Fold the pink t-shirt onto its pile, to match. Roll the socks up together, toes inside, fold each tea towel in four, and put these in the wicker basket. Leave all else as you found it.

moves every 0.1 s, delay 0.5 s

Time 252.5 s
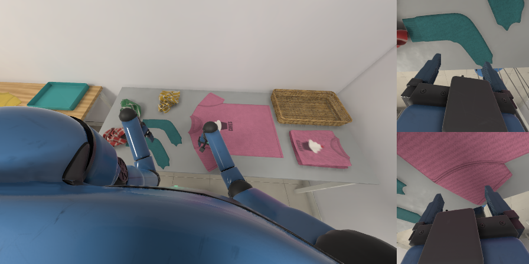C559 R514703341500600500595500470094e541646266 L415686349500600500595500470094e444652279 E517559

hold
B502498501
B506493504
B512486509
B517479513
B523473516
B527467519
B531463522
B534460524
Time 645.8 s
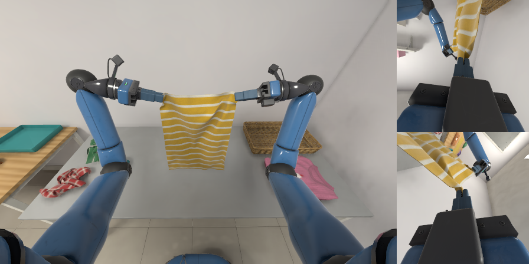C542 R532558362402520508480434427002e576614318 L467558362594531517482500598002e422612320 E500542

hold
hold
hold
hold
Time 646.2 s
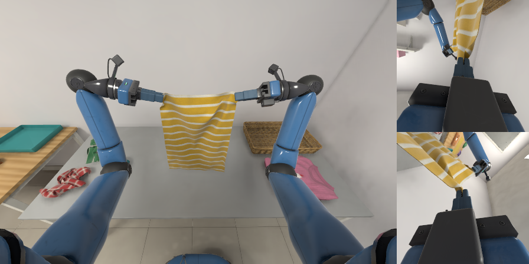C542 R532558362402520508480434427002e576614318 L467558362594531517482500598002e422612320 E500542

hold
hold
hold
hold
hold
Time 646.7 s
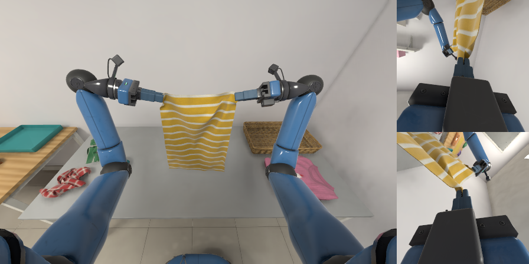C542 R532558362402520508480434427002e576614318 L467558362594531517482500598002e422612320 E500542

B502500500
B507500501
B514499501
B520498502
B523498502
B525498502
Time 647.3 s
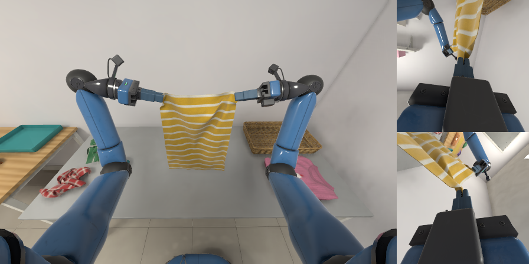C542 R532558362402520508480434427002e576614318 L467558362594531517482500598002e422612320 E500542

L500500501 B525498502
B523498502
B519498501
B513499501
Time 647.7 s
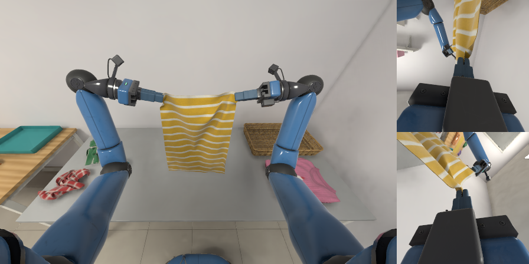C542 R532557362402520509480434427002e577614320 L467558362594531518482499598002e422613322 E500542

B507500501
hold
hold
hold
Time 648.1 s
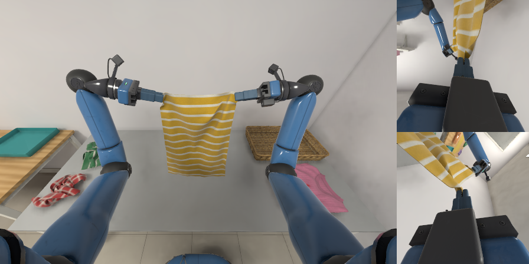C542 R532558362402520508480434427002e577614318 L467558362594531517482500598002e422612320 E500542

hold
hold
hold
hold
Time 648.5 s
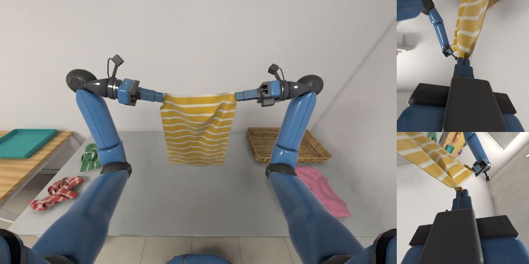C542 R532558362402520508480434427002e576614317 L467558362594531517482500598002e422612319 E500542

hold
hold
hold
hold
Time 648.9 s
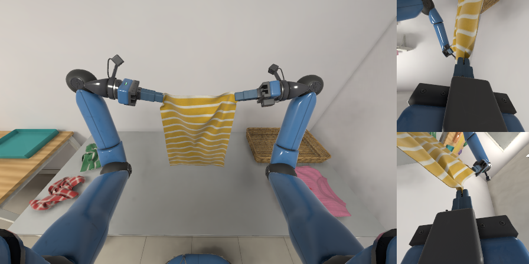C542 R532558362402520508480434427002e576614318 L467558362594531517482500598002e422612320 E500542

hold
hold
hold
hold
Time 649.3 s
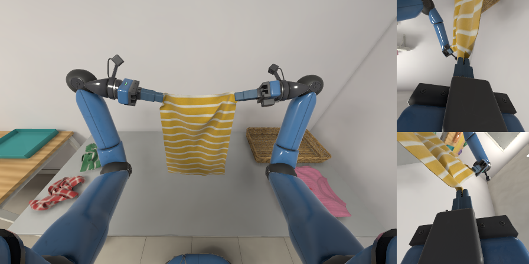C542 R532558362402520508480434427002e577614318 L467558362594531517482500598002e422612320 E500542

hold
hold
hold
hold
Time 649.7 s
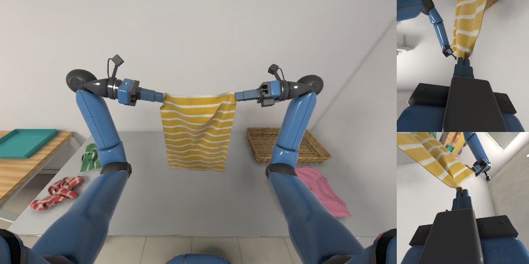C542 R532558362402520508480434427002e576614318 L467558362594531517482500598002e422612320 E500542

hold
hold
R500501503 L499501503
R501503507499501500500 L499503507499499500500
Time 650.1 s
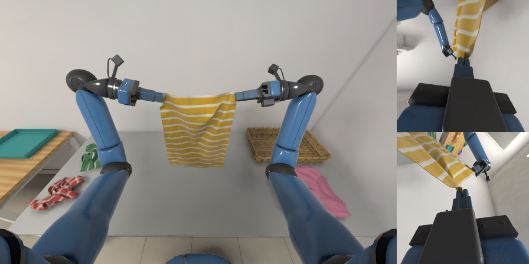C542 R532558362402520508480434427002e576614318 L467558362594531517482500598002e422612320 E500542

R501505513498502500500 L498505512498498501500
R502507518497503500500 L498507517498497501500
R503510521496504500500 L497510521497497502500
R503513524496505500500 L496513524497497502500
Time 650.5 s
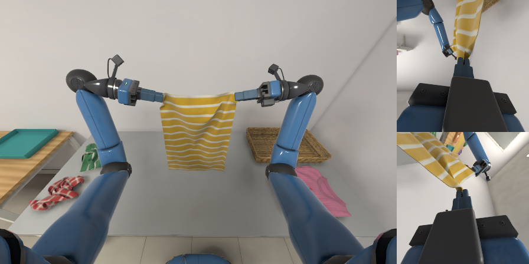C542 R532558362402520508480434427002e576614318 L467558362594531517482500598002e422612320 E500542

R503515524495506500500 L496514523497496502500
R503516523495506500500 L496516522496495502500
R503518521494506500500 L496518521495495502500
R503520519494507500500 L496520519495495502500
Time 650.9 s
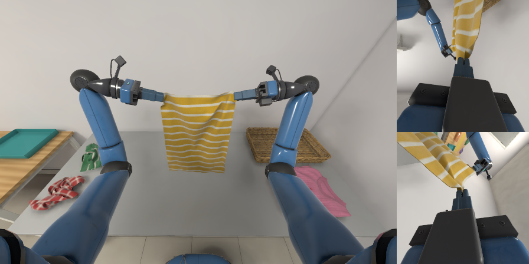C542 R533560369403520511478431431002e576614318 L466561368593532519479502598002e422612320 E500542

R502523516493507500500 L496523515495494503500
R502525512493507500500 L497525512495494503500
R502527507493507500500 L498526507495494502500
R501527502494506500500 L499527501494495502500
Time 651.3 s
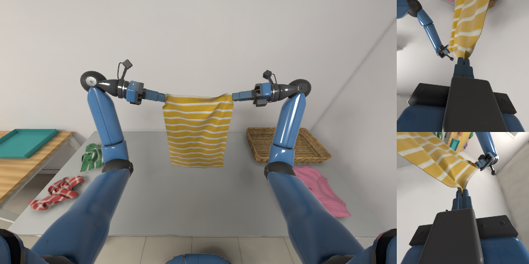C542 R534569380404521518472425439002e575615318 L464569380590537522473508596002e424611321 E500542

R500526496495504500500 L499526495495496501500
R501525491497502500500 L499525491496497499500
R501524487497501501500 L499525487496498499500
R501524485497500501500 L499524485496498499500
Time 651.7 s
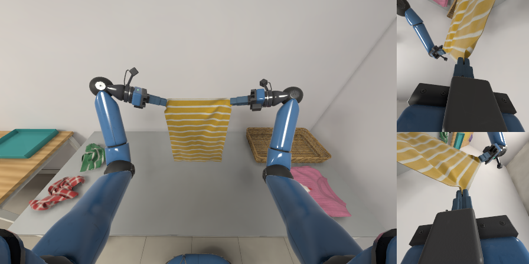C542 R535578386406523524467420449002e574620315 L463578385587542526466514593002e425615319 E500542

R501523484498501501500 L499523484496498499500
R501522483498501500500 L499522483496498499500
R501521482498501500500 L499521482497498499500
R501521481498501501500 L499520481497498498500
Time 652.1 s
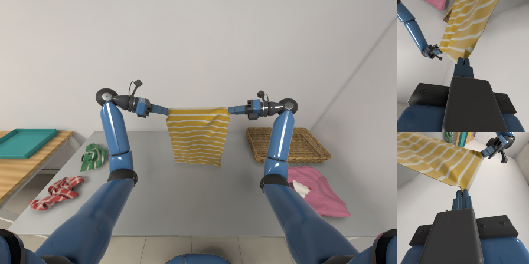C542 R535591383407524528466417457002e572628308 L463591382585544528460521589002e426624313 E500542

R501520479498501501500 L499519479497497498500
R501518478498501500500 L499518478497497499500
R501517478498501500500 L499518478497498499500
R501517478498501501500 L499518478496498499500
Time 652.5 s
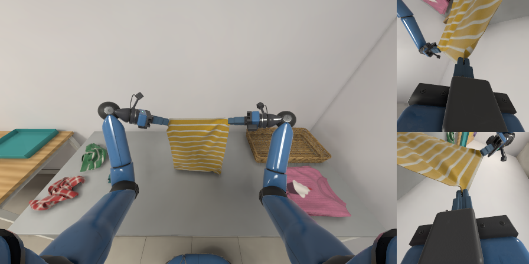C542 R535601376407524528466415460002e570637300 L463602375585544528458526587002e428633305 E500542

R501517478499501501500 L499517478496498499500
R501517478499501501500 L499517478497498499500
R501517478498501501500 L499517478497498499500
R501518478498502500500 L499517478497498499500
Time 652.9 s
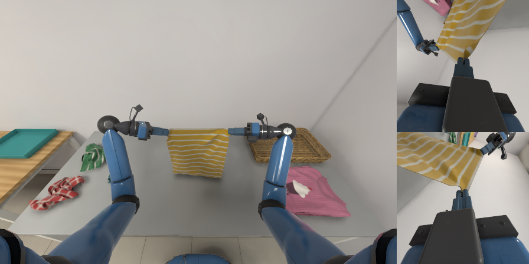C542 R535609368407525529465414463002e569644290 L463609367585544530455530584002e429642295 E500542

R501518478497502501500 L499518478497498499500
R501518479495502502500 L499518478497498498500
R501518479494502502500 L499518479497498498500
R502518479494502502500 L499518479497498498500
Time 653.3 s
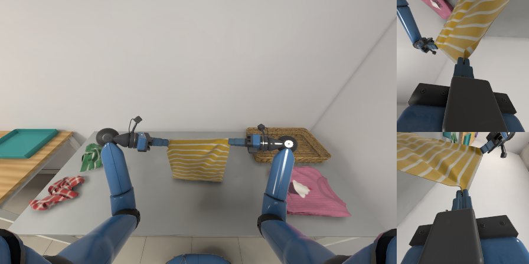C542 R535618357408524530466412465002e566650279 L463618356585544530453536581002e431648284 E500542

R502518479494502503500 L499518479497498498500
R501518479494502503500 L499518479498498498500
R501518479495502503500 L499518479498498498500
R502518478494503503500 L499518478497497499500
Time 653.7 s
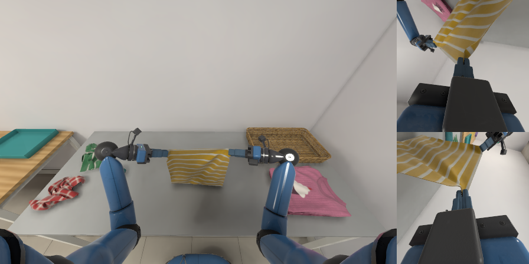C542 R535626348408524531467410472002e563655268 L463626347585543531451540577002e434653273 E500542

R502518478494503503500 L499517478497497499500
R501518479494502502500 L499517479497498498500
R501518479494502502500 L498517479497498498500
R502517479494502503500 L498517479498498498500
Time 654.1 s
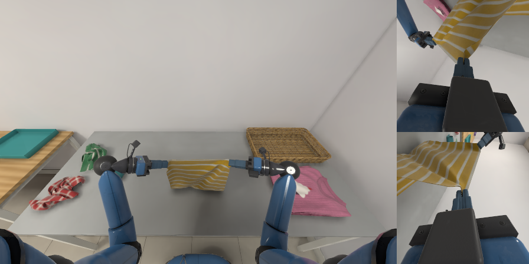C542 R535633340408523531470407480002e558658256 L463633339585542532450544575002e438657260 E500542

R502515481495502503500 L499516482498498498500
R502513485496502502500 L499513485498498499500
R502509489497502501500 L498509489
R502506493 L498506493499499499500
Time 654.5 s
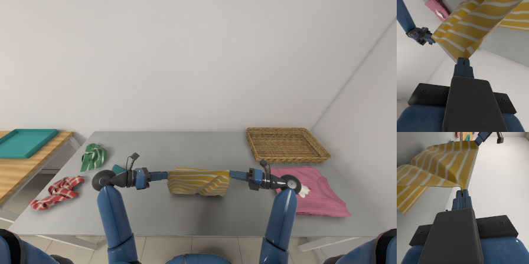C542 R534641331408522533473404489002e553659245 L463641330585542533449548571002e443659247 E500542

R501503497499501500500 L498503497
hold
R502500500
L499499500
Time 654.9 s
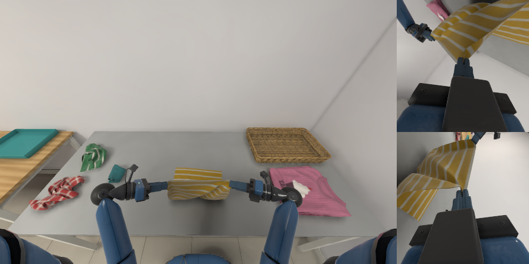C542 R535648323408520533477403496002e549659238 L463648322585541534448551568002e447659239 E500542

hold
hold
hold
hold
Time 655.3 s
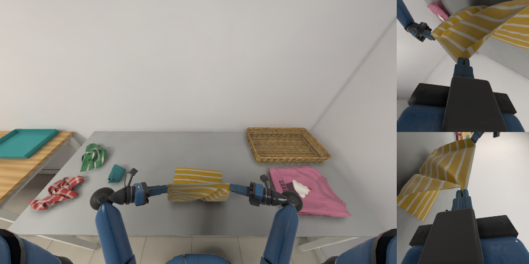C542 R534649321408521534477403498002e548658236 L463649320585541533448553568002e448659237 E500542

R502502502499500499500 L497501503500499501500
R501505504498500497500 L496504507
R501509506498500494500 L495507511500499501500
R501513507497499492500 L493510514499498502500
R501516510496499490500 L492514518499498503500
R501519512495499488500 L492517521499498503500
R502521513495499488500 L493518522499497503500
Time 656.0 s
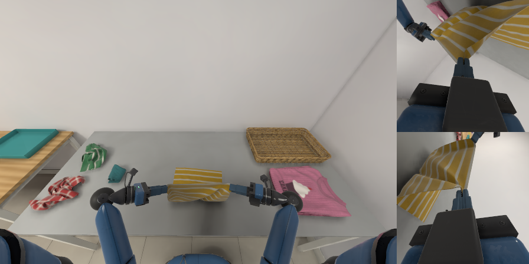C542 R534650322408523533475403499002e548659237 L462650321585541534448552567002e448659238 E500542

R502521514495500489500 L494517521499497503500
R503520515495501491500 L495518521498497504500
R503519517496501493500 L496518521496497504500
R504520518496502495500 L497519521495497504500
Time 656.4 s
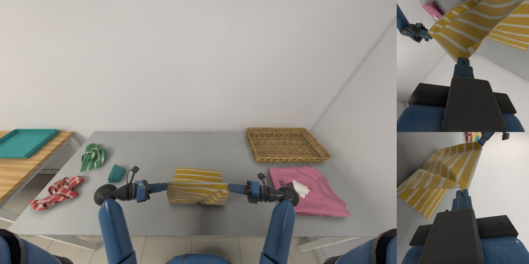C542 R534657326412537529462407504002e551659241 L461656328583545534445551566002e445659242 E500542

R504520519495503495500 L497519520495498504500
R504520520495503495500 L497519520496498504500
R503520520496502495500 L497519520496498504500
R503519520496502495500 L497519520496497504500
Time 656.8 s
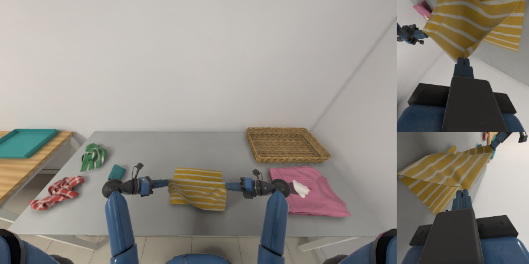C542 R533665331416549525452413509002e553659246 L460663336580549534442551563002e443659247 E500542

R504519519495502494500 L497519520496497504500
R504519519495502495500 L497519521496498504500
R503520520496503495500 L497519521496497504500
R503520520496503495500 L497519521495497504500
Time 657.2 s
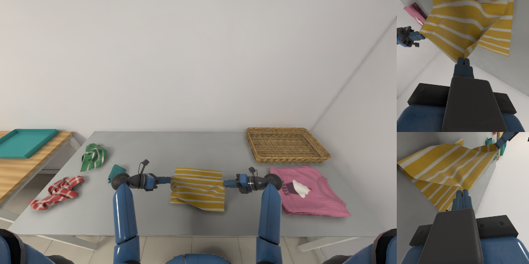C542 R533674339420555523447416516002e555658252 L460672344577556531438552559002e441658254 E500542

R504519519496503496500 L497518521496497503500
R503519519496503496500 L497518521496497503500
R503519519496503496500 L498518521496496503500
R504519520496503495500 L498517521496497503500
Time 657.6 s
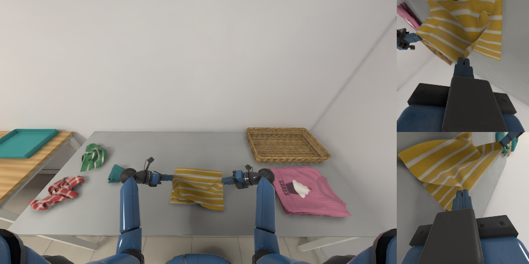C542 R533684348424562520442422523002e557657260 L460682353573562528434553553002e439657261 E500542

R503518520496503495500 L497517521496497503500
R503517520496503496500 L497517521496496503500
R504516520496503496500 L497517521496496503500
R504515520497503496500 L497517522496496503500
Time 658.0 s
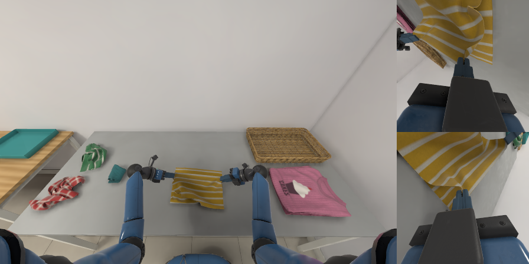C542 R533693356427566518440426530002e558655268 L461691362570567526431554547002e438655269 E500542

R503514520497504497500 L497516523497496503500
R503512518497504497500 L497514520497496503500
R504510516498503497500 L497511517498496502500
R504507512499503497500 L497507513499496502500
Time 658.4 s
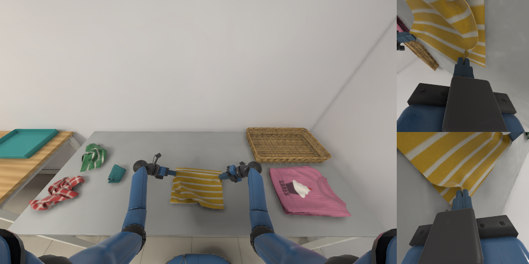C542 R533700363430570516438430535002e559652277 L461698369567570523428555542002e437652278 E500542

R503504508499502498500 L496504509499497502500
R503501504 L496501506
hold
hold
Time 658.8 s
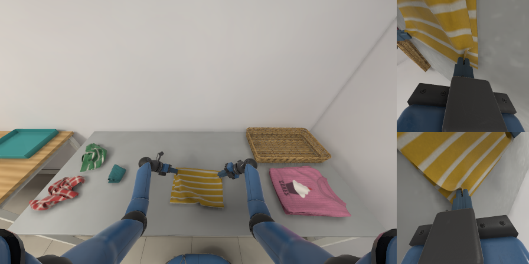C542 R533706371433573515437434541002e560648285 L461705377564573522425555536002e437647288 E500542

hold
R502499501500501498514 L497498502500499500514
L498499502
R502499501
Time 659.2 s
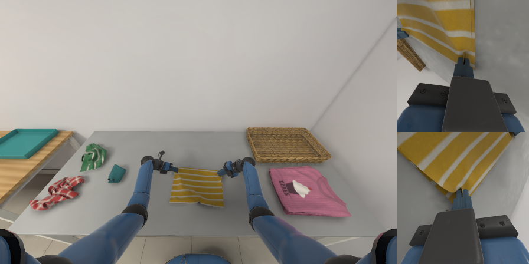C542 R534708374434574515437435542002e560647288 L461708381563574522424555534002e437645291 E500542

hold
R503499501 L497497501
R503498501 L498497500
R505497501 L495498501
R508497501 L492498501
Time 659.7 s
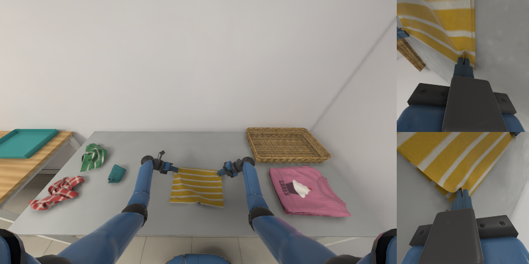C542 R533708374435574515436435542002e559647288 L462708381564574522424555534002e437645291 E500542

R512496501 L488496501
R515494501 L485493501
R518490501 L482490501
R519486500 L481487500
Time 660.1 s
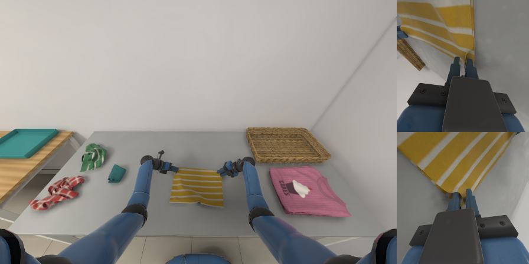C542 R535707374435575516436436543016e560647288 L460707381563574523423555533016e436645291 E500542

R519480499 L481480499
R516476498 L483476498
R510484498 L490484498
hold
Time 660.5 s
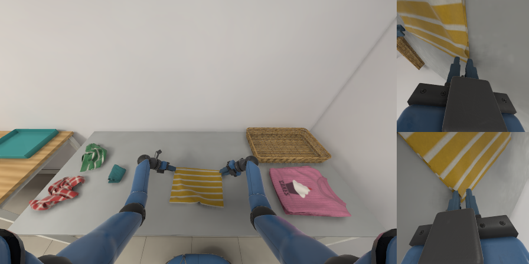C542 R541704374435575516436436543016e562646288 L454704381563574523423555533016e434644291 E500542

hold
L501500501
hold
L500499500
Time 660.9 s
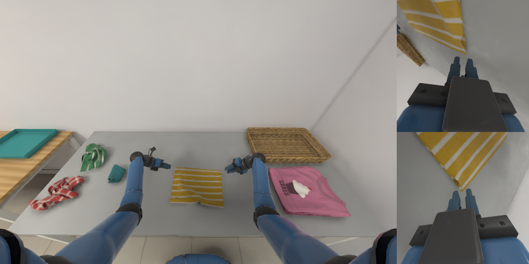C542 R548696374436575516436436543016e565646288 L447696381563574523423555533016e431644291 E500542

hold
L500499500
R500499500 L500499500
hold
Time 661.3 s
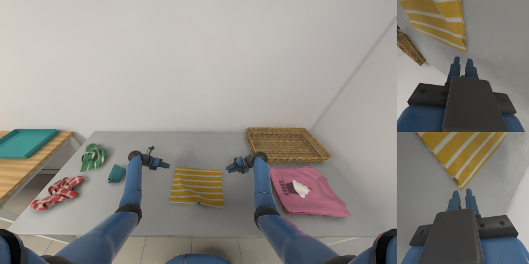C542 R548696374435575516436436543016e565646288 L447696381563574523423555533016e431644291 E500542

hold
hold
B502497503
B507490511
B515480523
